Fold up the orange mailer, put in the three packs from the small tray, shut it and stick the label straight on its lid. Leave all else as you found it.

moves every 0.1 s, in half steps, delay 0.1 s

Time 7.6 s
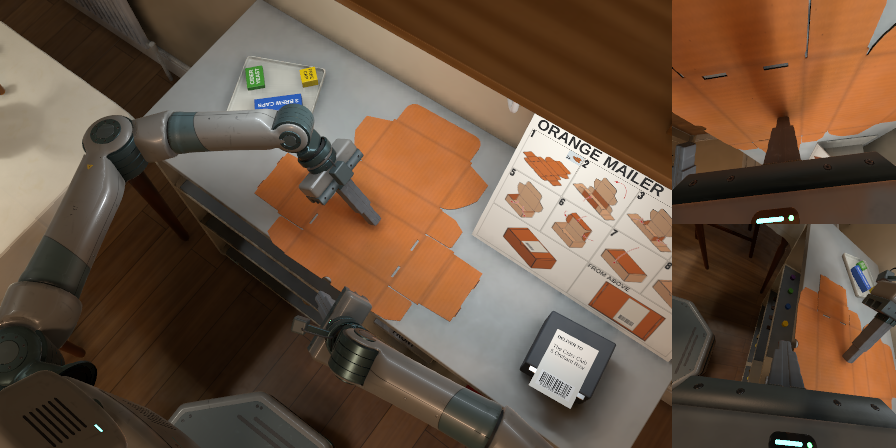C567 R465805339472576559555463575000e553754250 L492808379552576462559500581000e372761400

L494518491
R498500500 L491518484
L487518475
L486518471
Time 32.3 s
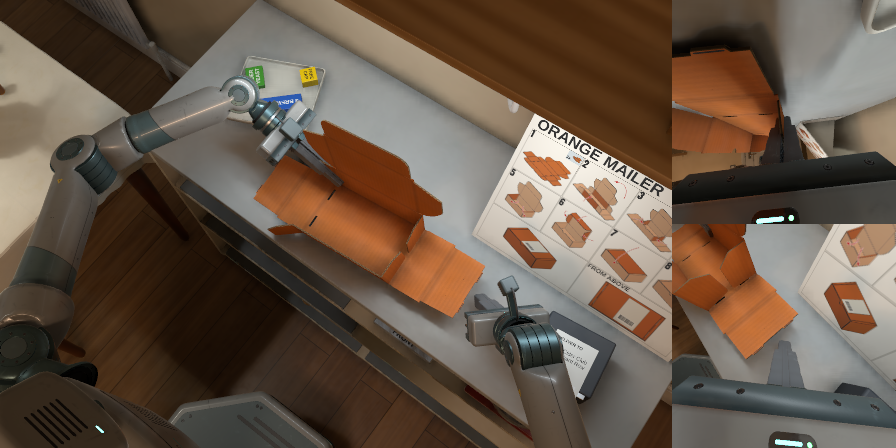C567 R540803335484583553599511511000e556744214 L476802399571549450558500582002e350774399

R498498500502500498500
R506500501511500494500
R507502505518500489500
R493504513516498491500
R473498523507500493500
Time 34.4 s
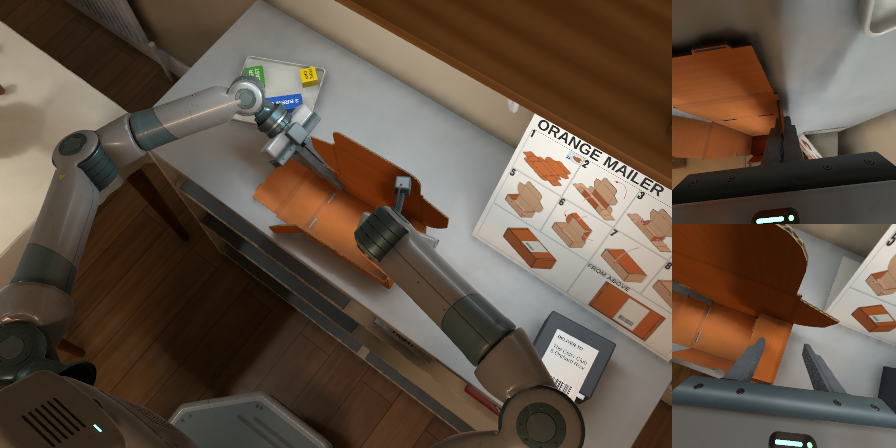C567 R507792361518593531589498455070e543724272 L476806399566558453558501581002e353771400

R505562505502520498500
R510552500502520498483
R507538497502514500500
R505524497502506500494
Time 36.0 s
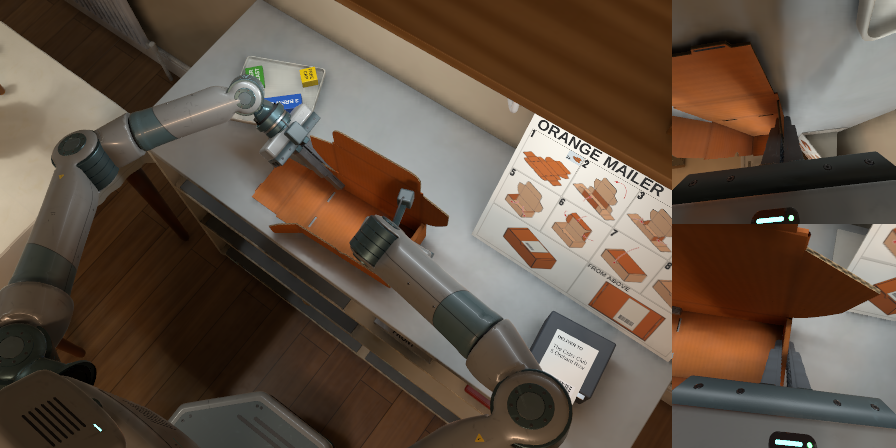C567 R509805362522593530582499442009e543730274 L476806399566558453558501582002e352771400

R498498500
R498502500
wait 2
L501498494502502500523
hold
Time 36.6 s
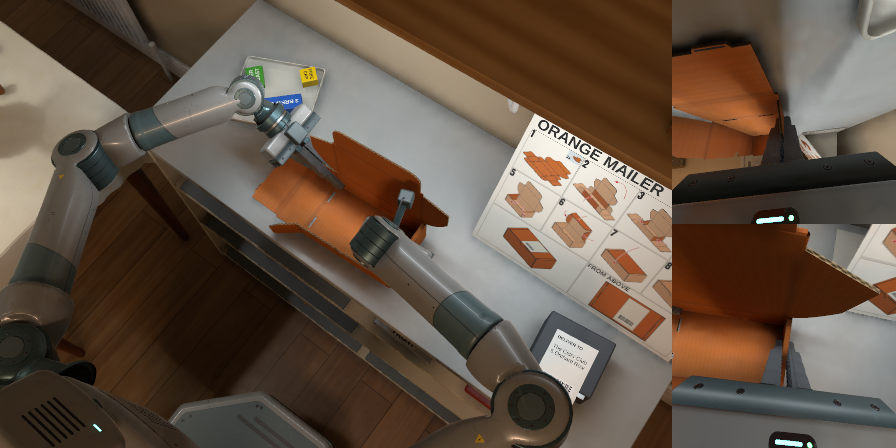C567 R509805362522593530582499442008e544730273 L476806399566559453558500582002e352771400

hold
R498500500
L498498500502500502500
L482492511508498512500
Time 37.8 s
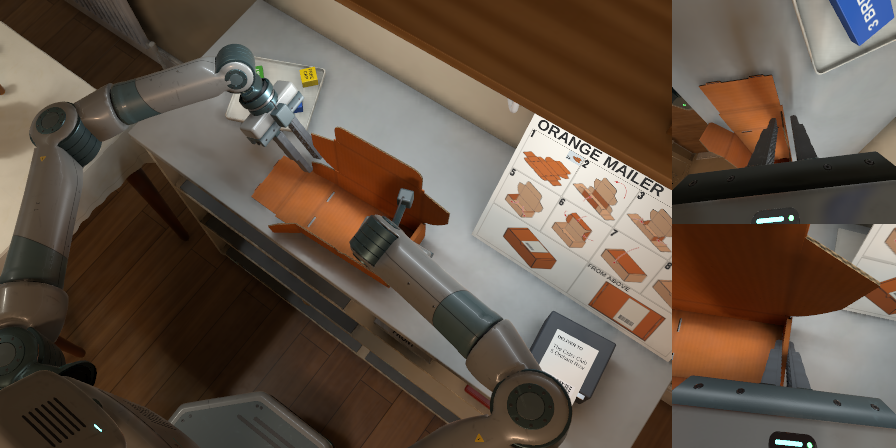C567 R509805362522593530582499442008e543730274 L459801411541587472557499582025e351752403

L519494537516500524475
L544506515503500505500
L549512489489500484500
L545516470480500469500
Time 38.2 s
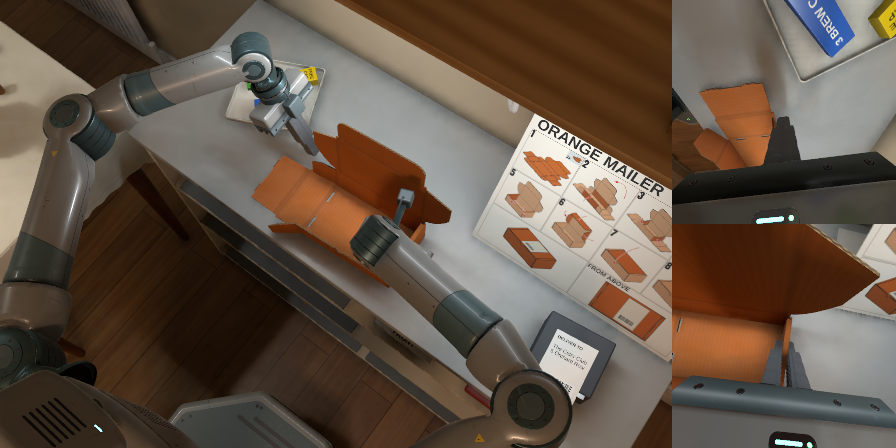C567 R509805362522593530582499442008e543730274 L462800416531592478557500582000e360746403

L538514463478500465500
L518508459485500474500e474538499
L496502458490500488540
L487496471497500495540
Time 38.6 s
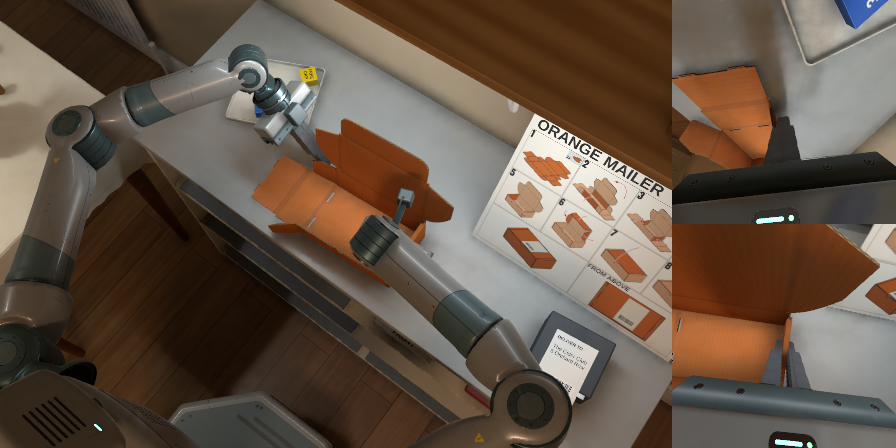C567 R509805362522593530582499442008e543730274 L468803410546583468557500582000e357755403

L491498484498500500540
L497498493500500500515
L501500496
L507500483495500493500
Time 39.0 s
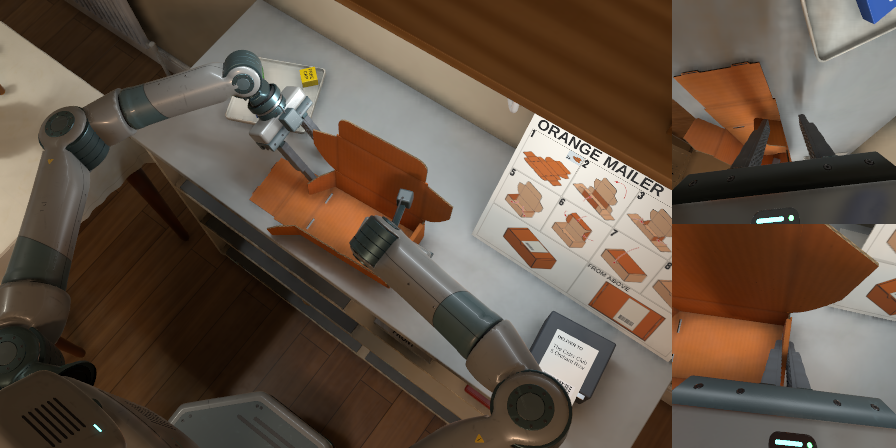C567 R509805362521593530582499443008e544730273 L466803407547582467557500582055e354755403

L517504469489500485500
L528508461484500476500
L540508461481500472500
L546508464480500469500
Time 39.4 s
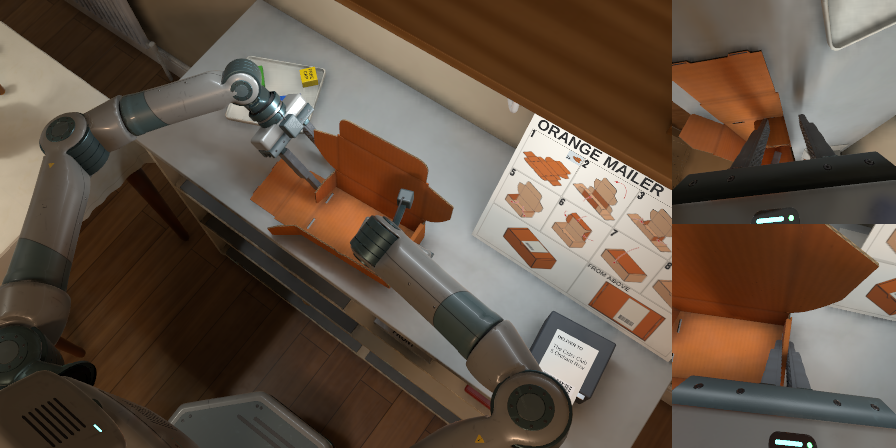C567 R509805362521593530582499443008e544730273 L469804403555575462557500582055e352759402

L549506467480500469500
L537504477486500479500
L523502486
hold
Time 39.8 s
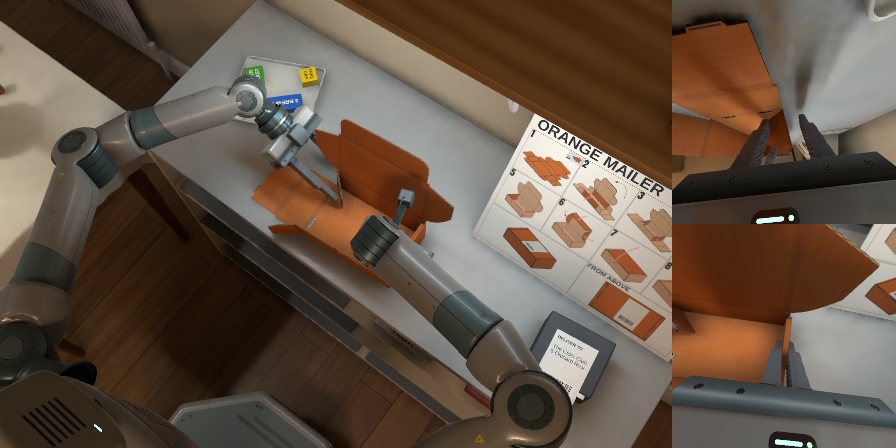C567 R509805362522593530582499443008e544730273 L478806398565560454557500582055e353770400

hold
L500498498
L500498498500500500460
L500498498500500500460
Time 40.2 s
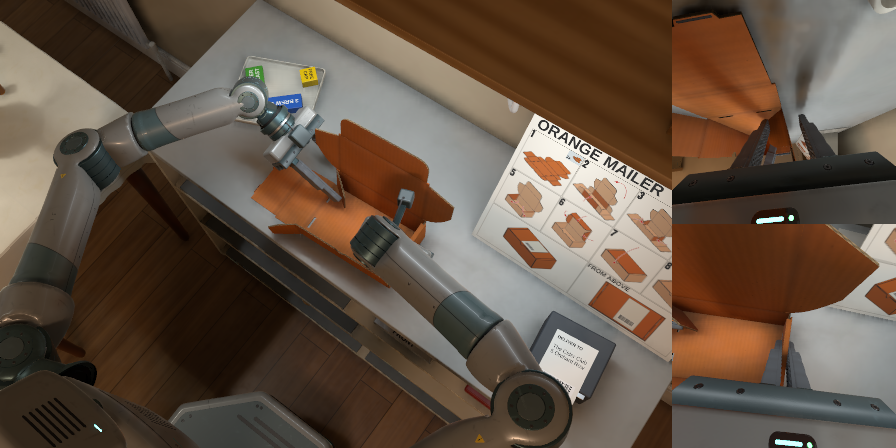C567 R509805362522593530582499443008e544730274 L478806397566560454557500582052e353770400

L500498498500500500463
hold
hold
hold
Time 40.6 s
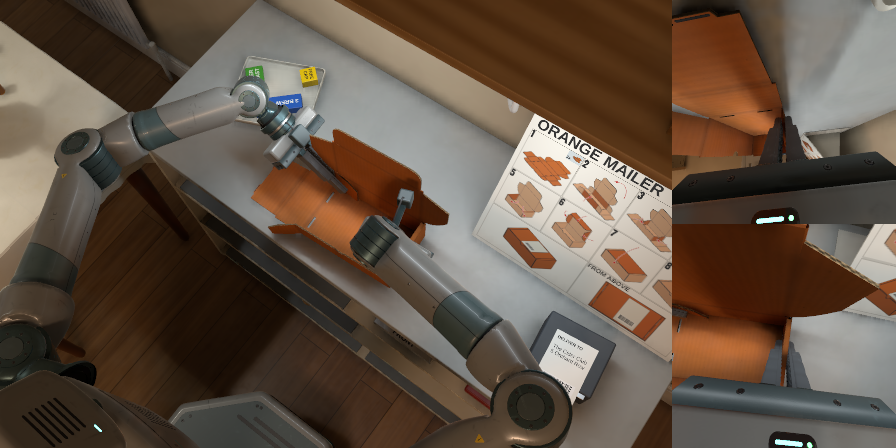C567 R509805362522593530582499443008e544730274 L478805397564560453559501581006e354770400

hold
hold
L502498502502496498534
hold
hold
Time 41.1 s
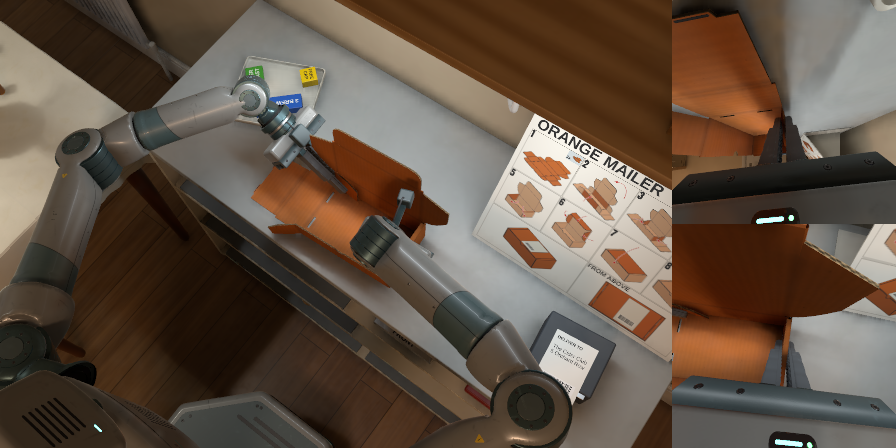C567 R509805362522593530582499443008e544730274 L478805397564560453558501581021e354770400

L500498498
L487492505505498505500e495478505
L462484519511498516500
L443472531519500526515
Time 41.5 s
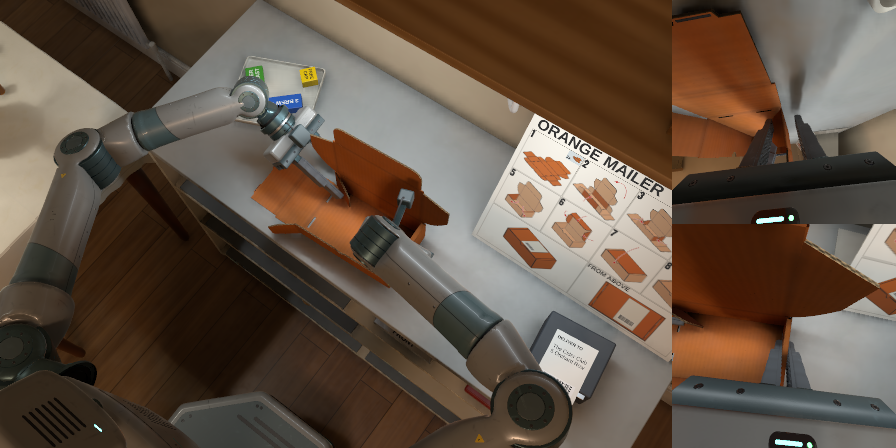C567 R509805362522593530582499443008e543730274 L478806398565561454557500582040e353769400

L438468536522500531500
L431468529522500531500
L416472514519500528500
L402478492517500526500
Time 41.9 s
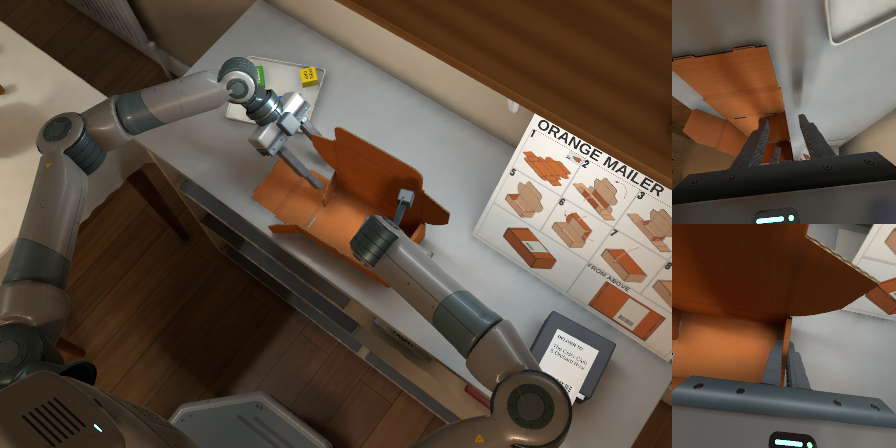C567 R509805362522593530582499442008e543730274 L467801404554576463557500582055e350758402

L398484469517500526500e441456498
L404492448514500521500e436462495
Re497498505 L416498430507502514500
L422506419503502507500
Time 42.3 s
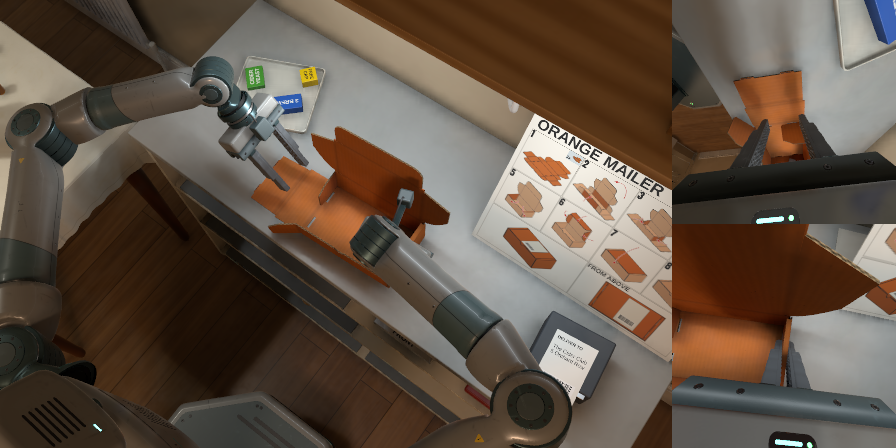C567 R509805362522593530582499442008e543731274 L450798400542587472557499582055e339749402

L428506414
L426510412
L426508412
L439510408
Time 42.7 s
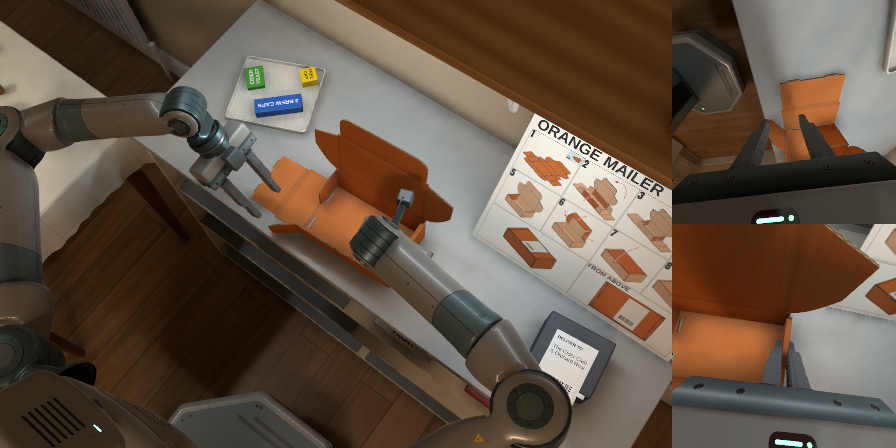C567 R509805362522593530582499442008e543730274 L436799386539588474557499582055e325748399

L458514404
L496520409
L538526422
L561524451
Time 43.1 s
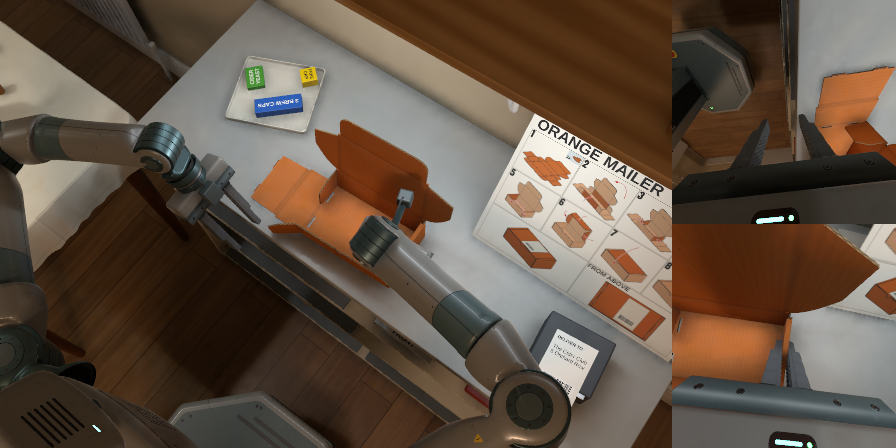C567 R509805362522593530582499442008e543730274 L428802370539588474557499582055e317750397

L559514491
L544504527
L536498544
L533498548
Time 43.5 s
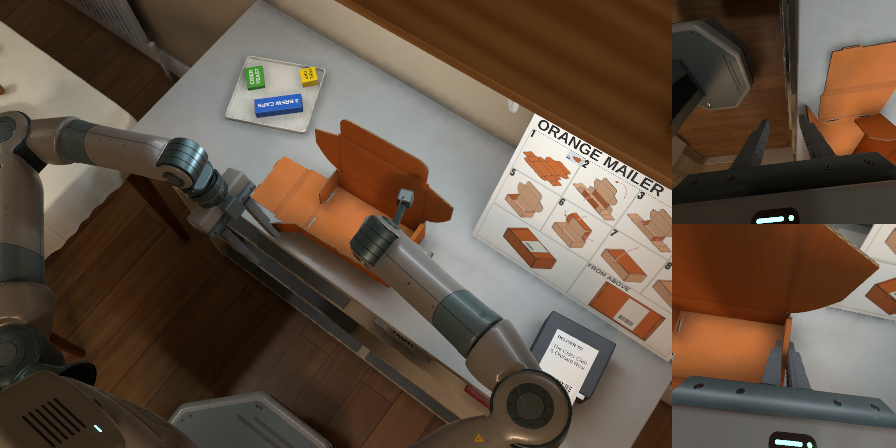C567 R509805362522593530582499442008e543730274 L437805366539588473557500582055e328752400

L534498546e533494507
L538498546e533500507
L543498541499498496500e538502506
L550498526495498493500
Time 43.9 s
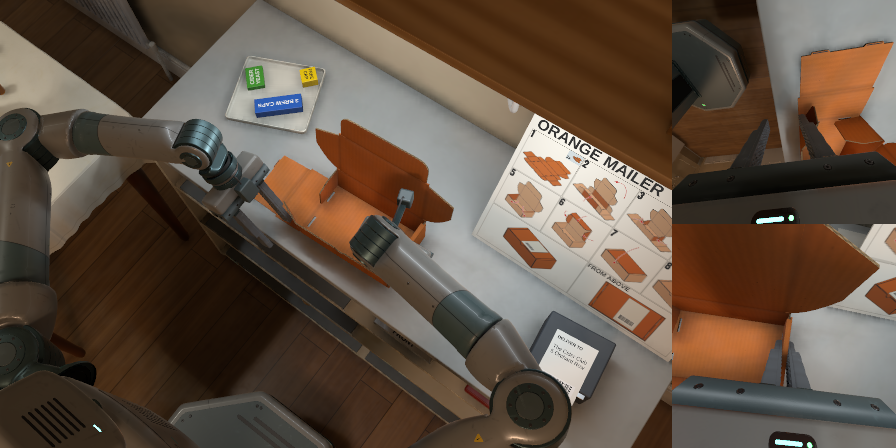C567 R509805362522593530582499442008e543730274 L444805375539588473558500582055e333752401

L556498503493500486500
L561498480489500482500
L560498463488500479500
L549498461489498484500
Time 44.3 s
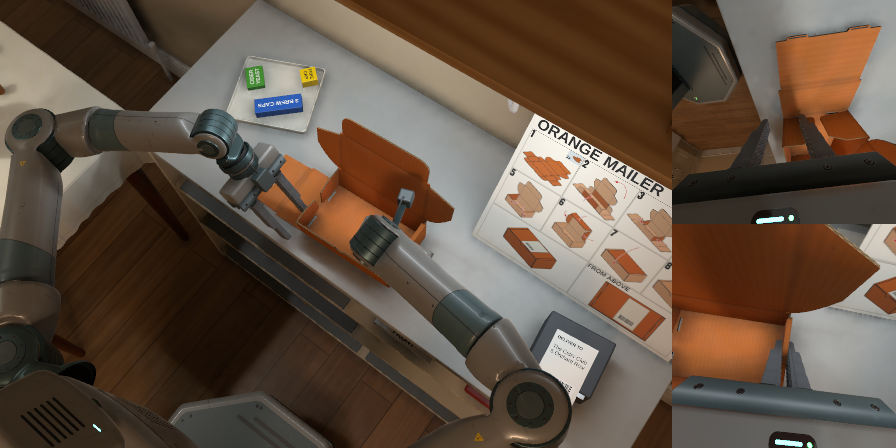C567 R509805362522593530581499442008e543730274 L453805377544584469558500582055e339755402

L530498471
L514496482497500495500
hold
hold
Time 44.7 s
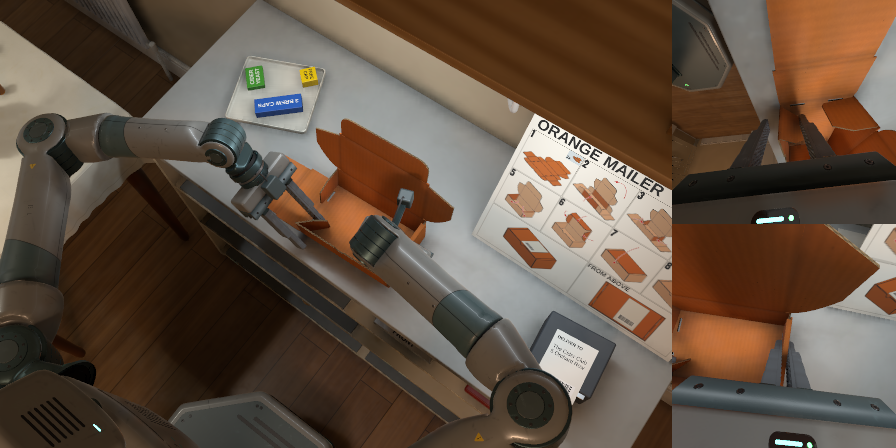C567 R509805362522593530582499442008e543730274 L460805372550579465557500582055e342758401

L500498498
L500498498500500500460
L500498498500500500460
L500500498500500500463
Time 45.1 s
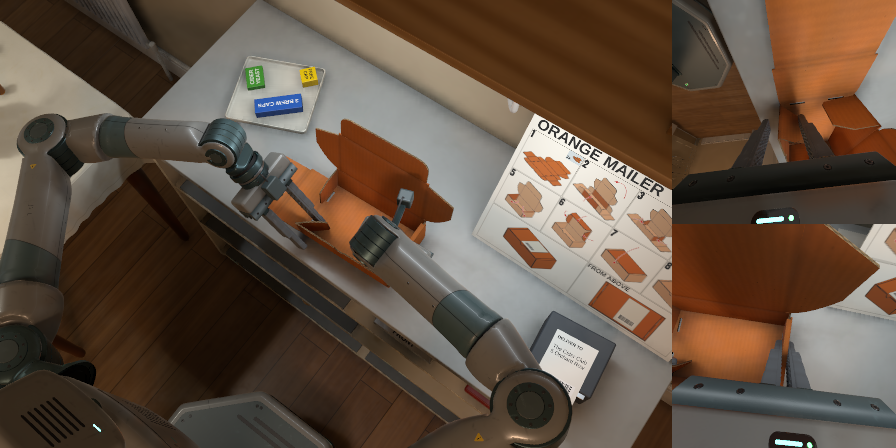C567 R509805362522593530582499442008e543730274 L460805372550579465557500582037e342759401

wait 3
L498498498500502500500
hold
hold
L498498498500502500528
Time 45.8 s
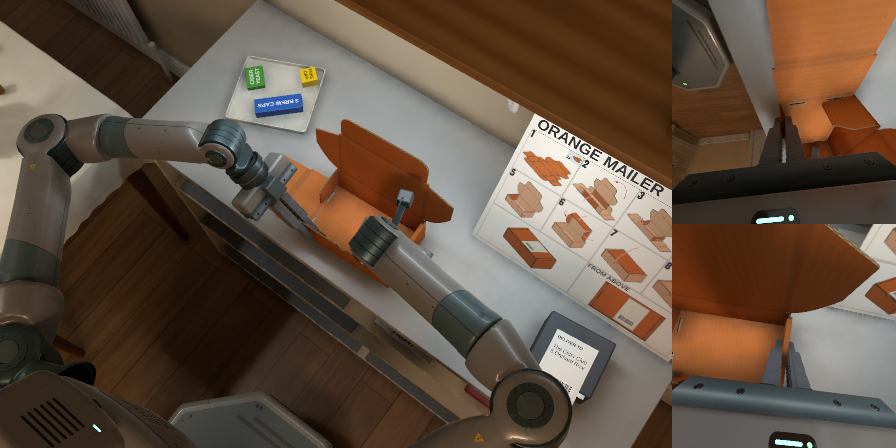C567 R509805362522593530582499442008e543730274 L460805372551579465557500582006e341759401

hold
hold
hold
L501478496499494496500
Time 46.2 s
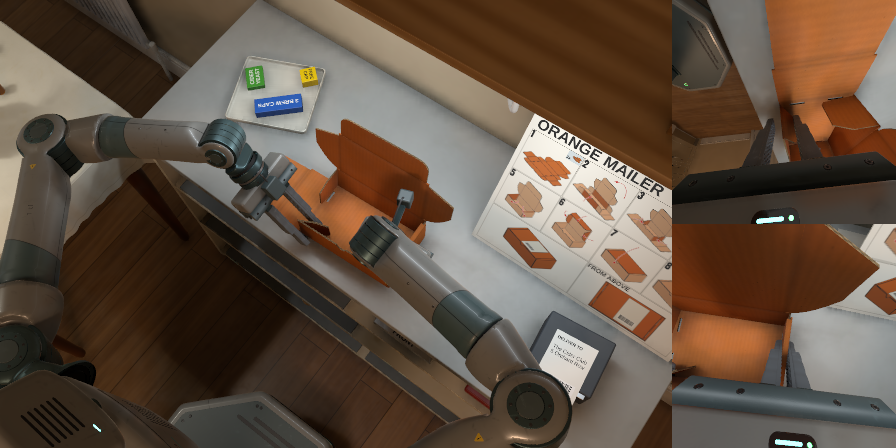C567 R509805362522593530582499442008e543730274 L460805372551579465557500582034e341759401

L501440496496482489500
L503406495493472482500e462468498
L510394490492466480500
L527410479490466478500
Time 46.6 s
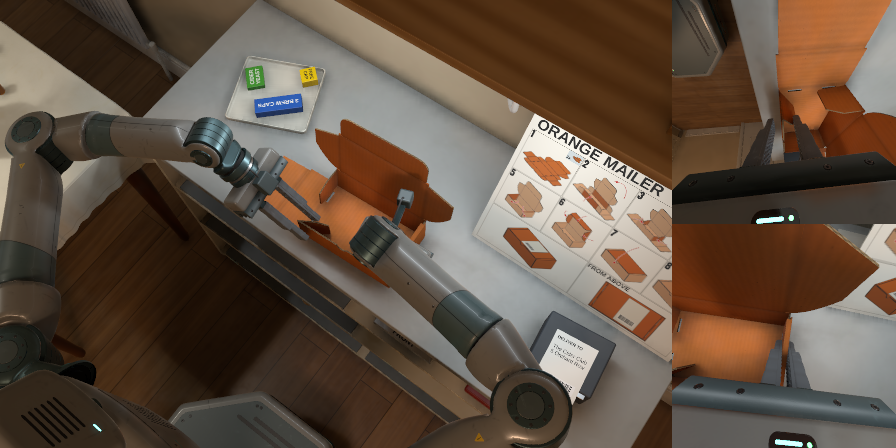C567 R509805362522593530582499442008e543730274 L461794372560574469547498588034e337756401

L546440466490466478500
L560470457490466478466
L565488450492466478500
L570498447493468476500
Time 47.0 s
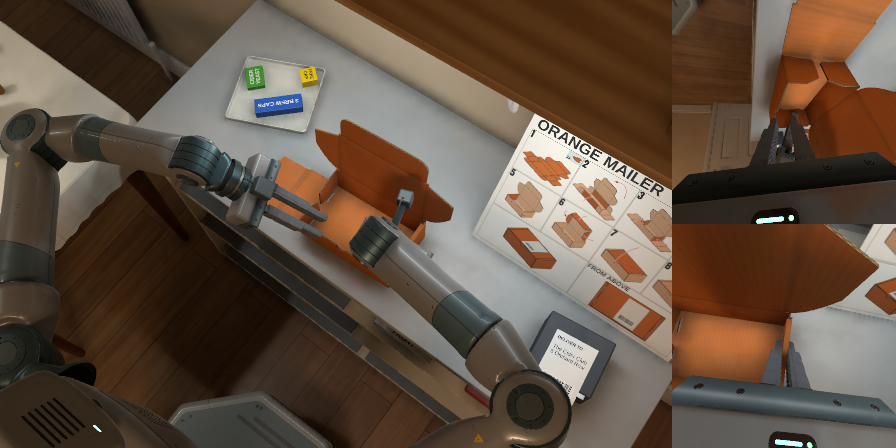C567 R509805362522593530582499442008e543730274 L469784366575564480527499596007e337754401

L577502442494472470500
L584504439495476466500
L586506438495478464500
L590508447497480467500
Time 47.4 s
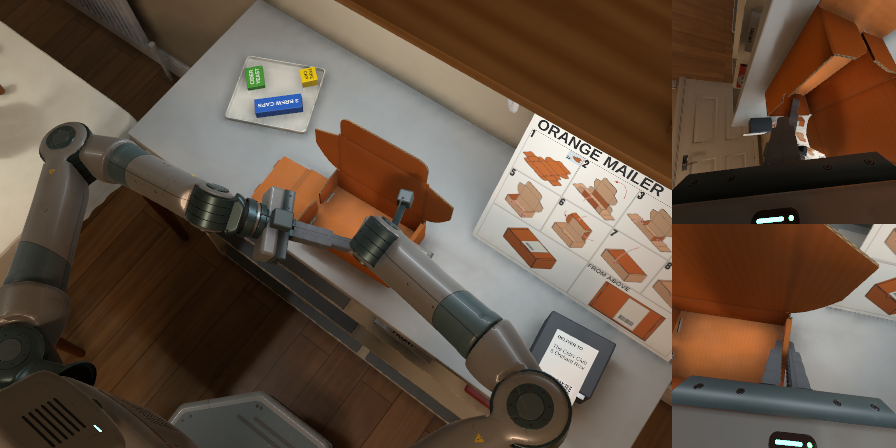C567 R509805362522593530582499442008e543730274 L483785356587549492510499600000e349766401

L594516460499484475500
L583522474499490484500
L555524489
R500502498 L525524497
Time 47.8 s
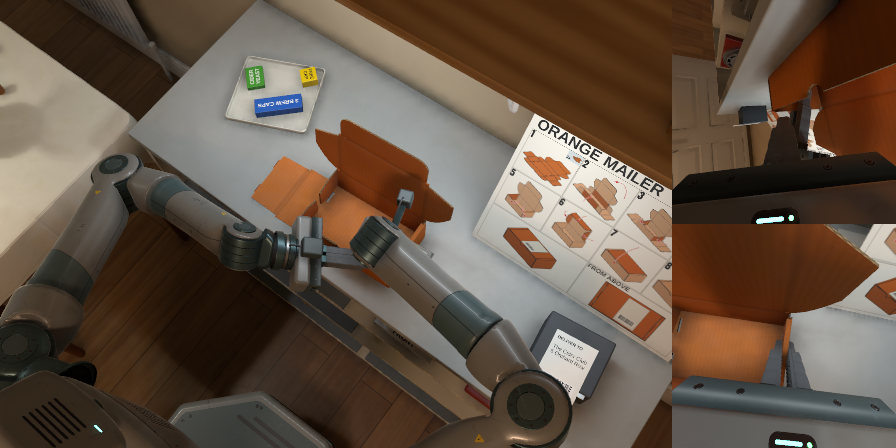C567 R509805362522593530582499442008e543730274 L499788349593536498501500600000e366785394

R498508500 L508524500
R498514500 L502524498
R498520500 L502528498
R500522498 L502532500
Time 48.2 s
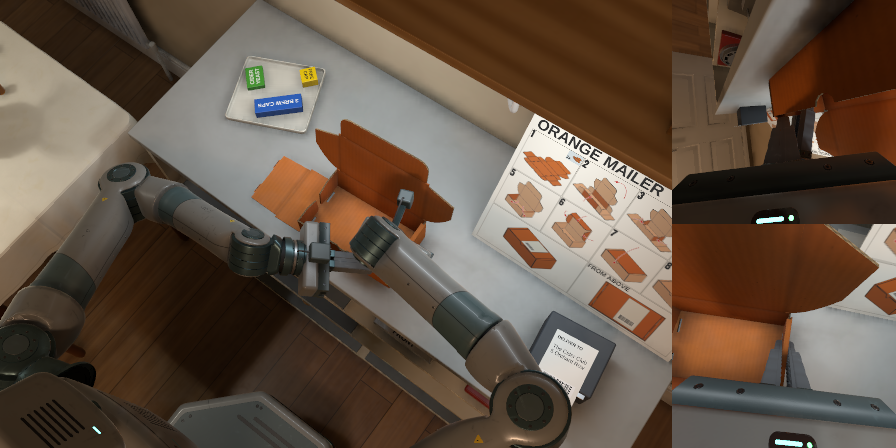C567 R509805362522593530582499442008e543730274 L501791348594534499501500600000e368790392

R500524498 Le500502498
hold
hold
hold
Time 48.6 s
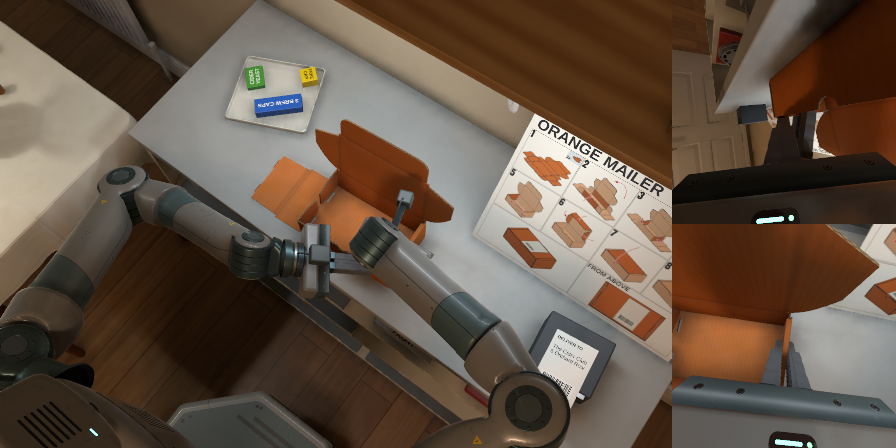C567 R509805362522593531582499442008e543730274 L501791348595532499501499600000e367791391

hold
hold
L497508505
L495490507
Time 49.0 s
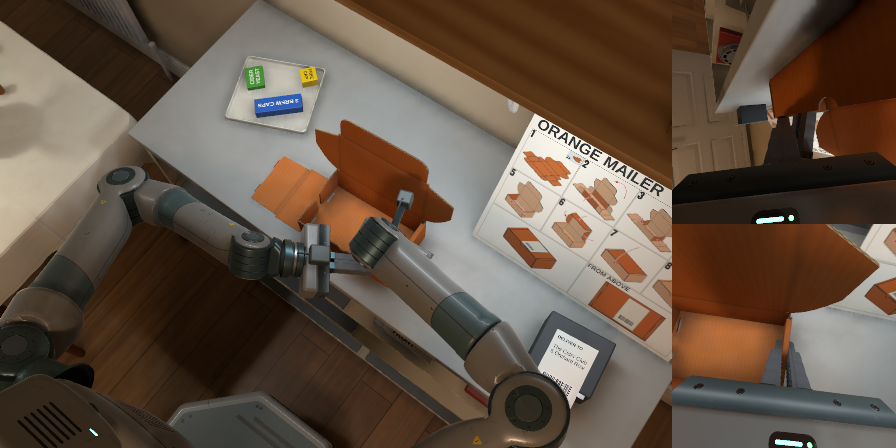C567 R509805362523592531582499442008e543731274 L501791348595531499501499600000e367792391

hold
L495498505
L498510500
L500518498
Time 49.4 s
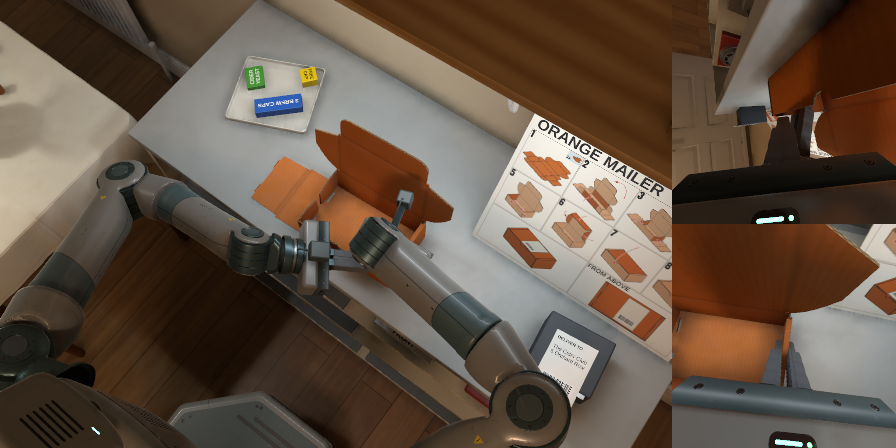C567 R509805362523592531582499442008e543730274 L500791349594535499501500600000e368789392

L500524498
L500530500
L502538500
L502546500
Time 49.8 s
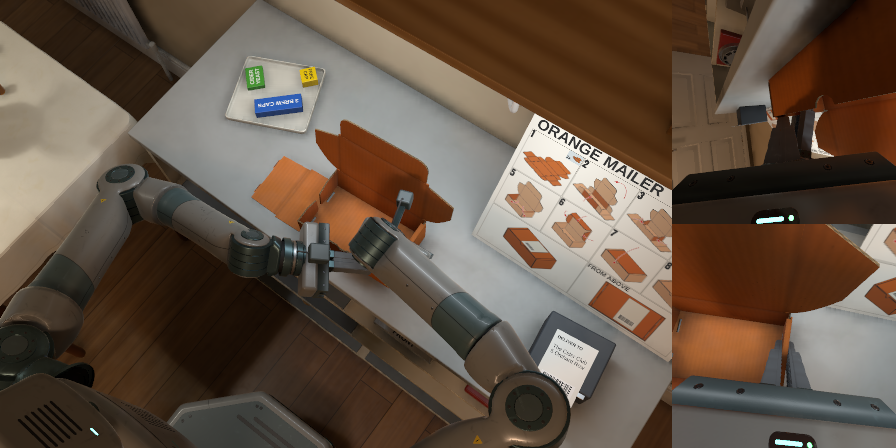C567 R509805362523592531582499442008e543730274 L501791348595532499501499600000e367791391

hold
hold
hold
L502546502497498514500
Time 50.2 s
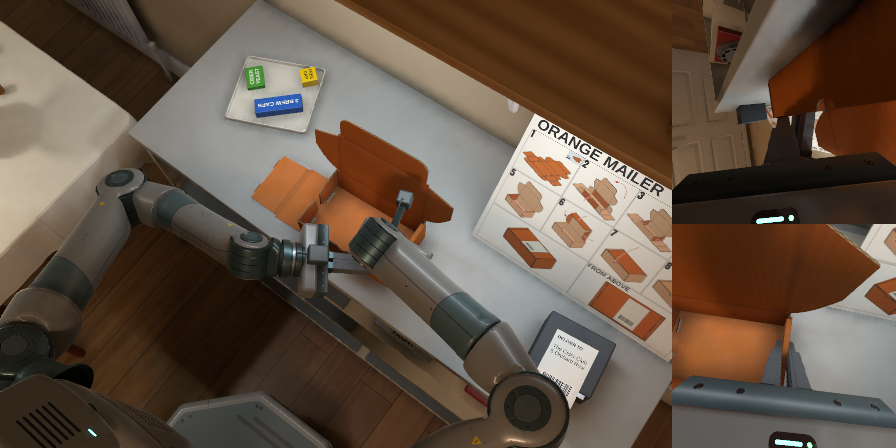C567 R509805362523592531582499442009e543731274 L501791348595530499501499600000e366793390

hold
hold
hold
hold
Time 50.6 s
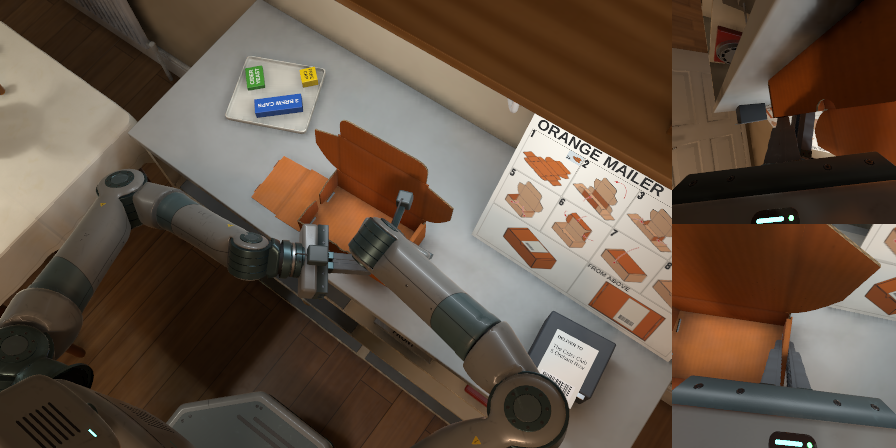C567 R509805362523592531582499442009e543731274 L501791348596530499501499600000e366793390

hold
hold
hold
hold
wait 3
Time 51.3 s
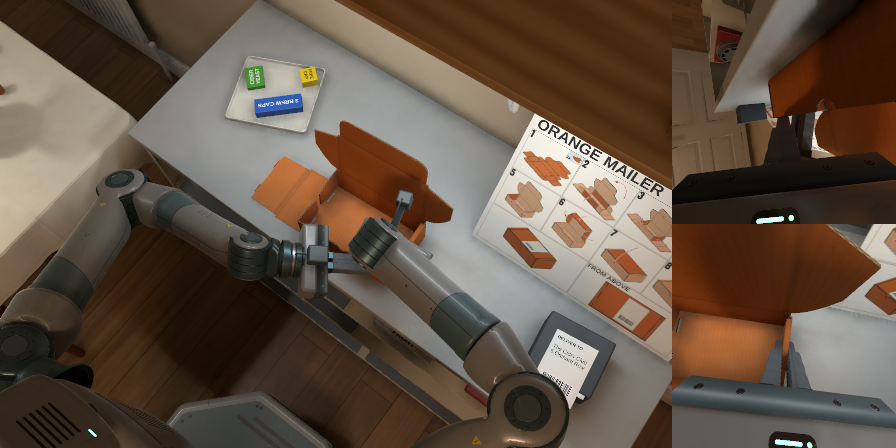C567 R509805362523592531582499442009e543731274 L501791348596530499501499600000e366793390

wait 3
R498512500 L500514502
R498506500 L491486504
R498504500 L459472512499502516500e481428535
L422462521501506516500
